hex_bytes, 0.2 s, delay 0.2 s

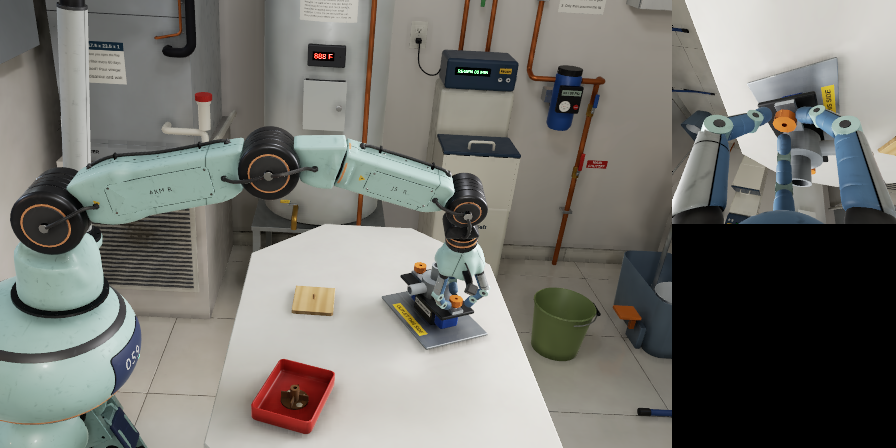R 281 709 1092, 12 97 23, -90 0 43, 33, tips 0 -24 146, 21 12 147, -21 12 147. Base. Camera 807, 2 45 89, 100 -5 0

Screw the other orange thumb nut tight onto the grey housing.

8057FF8107F67FD826DB180081D8018008008008197F2801800800800
